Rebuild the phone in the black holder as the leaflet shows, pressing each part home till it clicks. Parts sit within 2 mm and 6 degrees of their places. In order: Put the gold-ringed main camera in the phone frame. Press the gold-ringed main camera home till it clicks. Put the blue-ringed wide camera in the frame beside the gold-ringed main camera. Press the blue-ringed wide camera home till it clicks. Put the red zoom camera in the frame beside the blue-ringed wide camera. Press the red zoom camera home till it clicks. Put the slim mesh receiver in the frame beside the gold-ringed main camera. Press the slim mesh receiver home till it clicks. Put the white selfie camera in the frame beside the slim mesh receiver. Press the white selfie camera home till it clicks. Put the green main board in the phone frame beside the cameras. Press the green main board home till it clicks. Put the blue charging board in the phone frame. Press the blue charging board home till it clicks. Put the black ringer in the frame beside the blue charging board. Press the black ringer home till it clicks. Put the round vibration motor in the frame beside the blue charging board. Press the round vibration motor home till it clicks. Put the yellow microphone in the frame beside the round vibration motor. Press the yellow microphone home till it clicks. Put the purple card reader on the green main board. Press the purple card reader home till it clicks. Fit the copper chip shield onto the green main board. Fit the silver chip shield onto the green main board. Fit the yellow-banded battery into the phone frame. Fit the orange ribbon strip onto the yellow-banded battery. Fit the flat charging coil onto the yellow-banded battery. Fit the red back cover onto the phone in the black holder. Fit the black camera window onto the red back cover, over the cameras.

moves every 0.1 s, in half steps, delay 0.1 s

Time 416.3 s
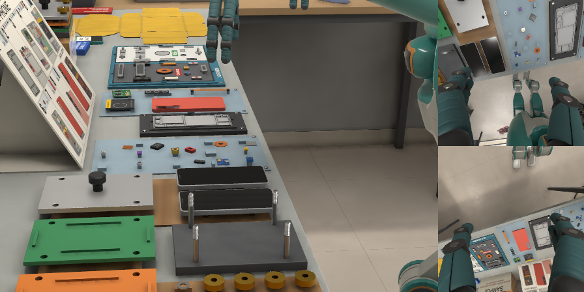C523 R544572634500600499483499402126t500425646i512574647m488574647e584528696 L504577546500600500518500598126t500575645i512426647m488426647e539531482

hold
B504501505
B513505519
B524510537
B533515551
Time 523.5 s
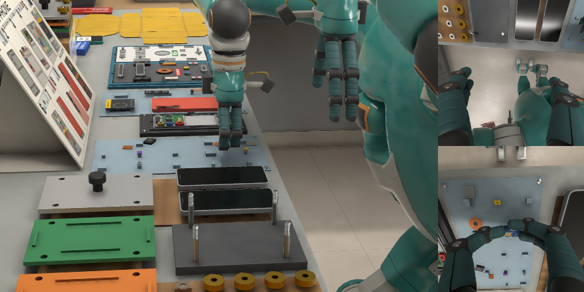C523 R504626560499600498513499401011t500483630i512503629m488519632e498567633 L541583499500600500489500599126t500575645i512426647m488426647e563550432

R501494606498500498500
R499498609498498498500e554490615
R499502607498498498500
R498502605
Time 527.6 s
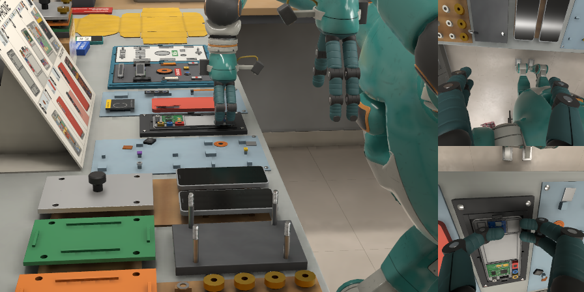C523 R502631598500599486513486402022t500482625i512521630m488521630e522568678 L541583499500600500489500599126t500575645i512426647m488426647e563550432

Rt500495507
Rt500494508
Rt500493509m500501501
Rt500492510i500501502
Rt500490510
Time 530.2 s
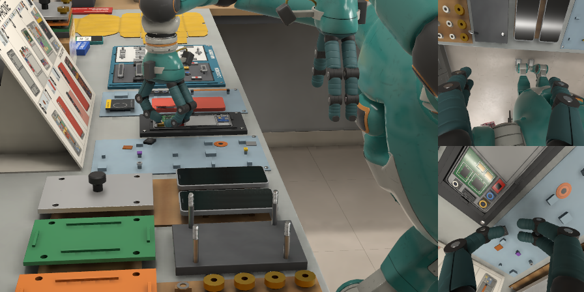C523 R473624578502600498584497446019t500481629i512517631m488517631e502570650 L541583499500600500489500599126t500575645i512426647m488426647e563550432

R468508476501470504500
R481506488499482504500
R493506495
R498506498
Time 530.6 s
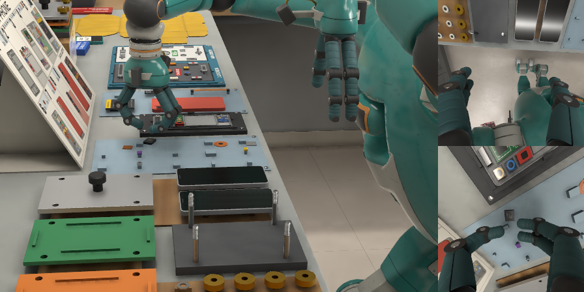C523 R466626573499600499593500464019t500481629i512517631m488517631e499571642 L541583499500600500489500599126t500575645i512426647m488426647e563550432

R500504500500500500500
R500502500
hold
hold
R504514509
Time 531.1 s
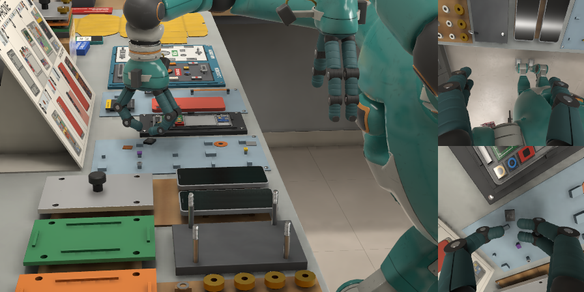C523 R466626573499600499593500464019t500481629i512517631m488517631e499572642 L541583499500600500489500599126t500575645i512426647m488426647e563550432

R506526519
R505524515
R501516504
R500512500
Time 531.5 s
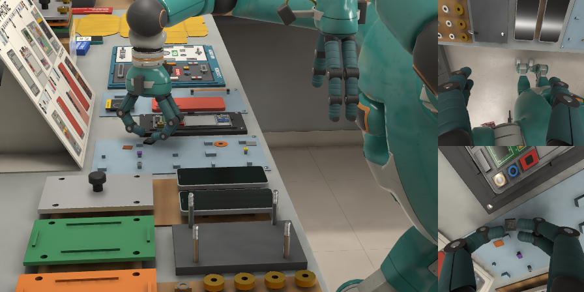C523 R467631576499600498593500464019t500481629i512517631m488517631e500574645 L541583499500600500489500599126t500575645i512426647m488426647e563550432

R500510500
R500506500
hold
hold
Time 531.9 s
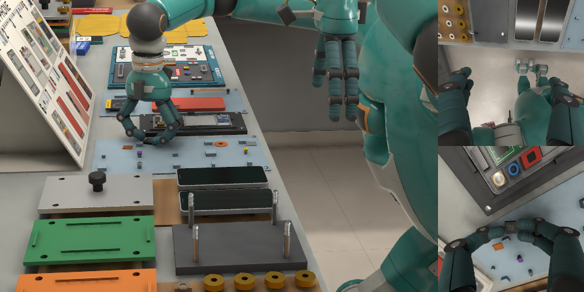C523 R467632576499600499593500464019t500481629i512517631m488517631e500575645 L541583499500600500489500599126t500575645i512426647m488426647e563550432

hold
hold
hold
R500500498
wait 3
Rt500506500i500495500m500495500
hold
Ri500495500m500495500
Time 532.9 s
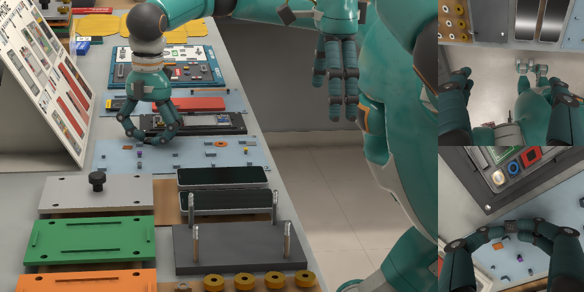C523 R467632575499600499593500464017t500482630i512516631m488517631e500575644 L541583499500600500489500599126t500575645i512426647m488426647e563550432

Rt500499500i500499500
Rt500501498i500498498m500498498
Rt500503497i500497498m500497498
hold
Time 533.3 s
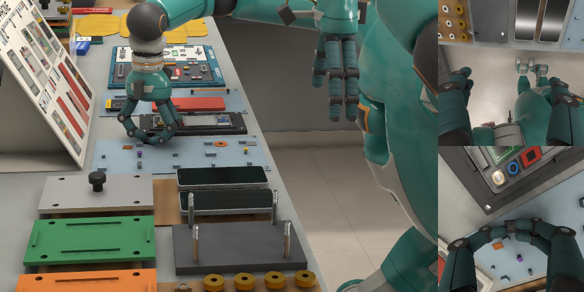C523 R467632575499600499593500464012t500484630i512513631m488513631e500575644 L541583499500600500489500599126t500575645i512426647m488426647e563550432

hold
R500490502
R503478503500502500500
R517466511500516500500
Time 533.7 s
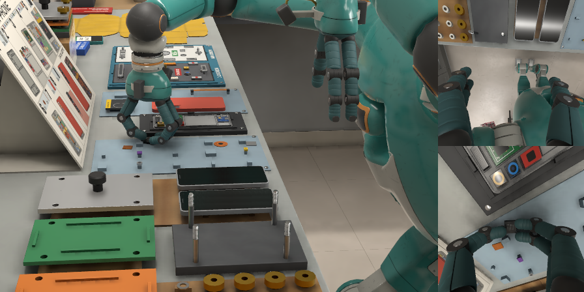C523 R467632576499600499593500464012t500484629i512513630m488513631e500575644 L541583499500600500489500599126t500575645i512426647m488426647e563550432

R533462519500530500500
R549470528500544500500e519472541
R561484536500554500500
R566494539500560498500
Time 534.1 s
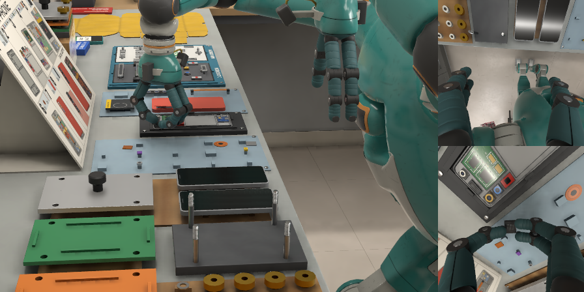C523 R474625580499600499583500445012t500484629i512513630m488513631e502570650 L541583499500600500489500599126t500575645i512426647m488426647e563550432

R566498539500560498500
R566500539502560498500
R566502539502560498500
R565506537500560500500e534484544
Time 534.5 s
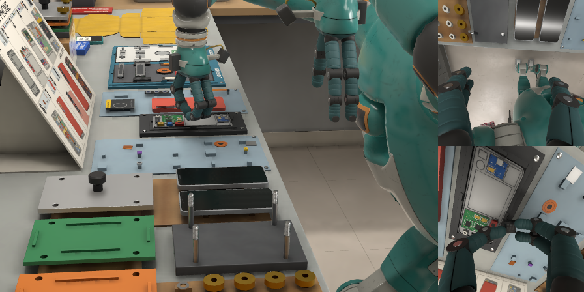C523 R489624588499600499551500414012t500484629i512513630m488513631e509567662 L541583499500600500489500599126t500575645i512426647m488426647e563550432

R561508534500554500500
R542512524500540498500
R524516515500524498500
R511518506
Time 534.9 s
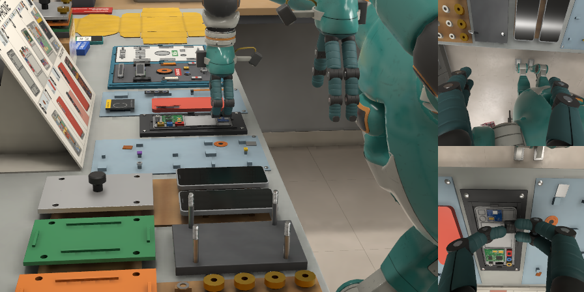C523 R501626596499600499514499401012t500484629i512513630m488513631e515565670 L541583499500600500489500599126t500575645i512426647m488426647e563550432

R502516502500502500500
R500512500
R500508500
R500506500
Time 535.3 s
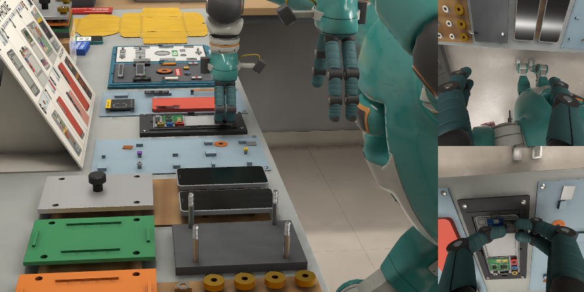C523 R502629596499600499510499400012t500484629i512513630m488513631e516567671 L541583499500600500489500599126t500575645i512426647m488426647e563550432

hold
hold
hold
Rt500502499i500499500m500499499
Rt500500501i500499500m500499500
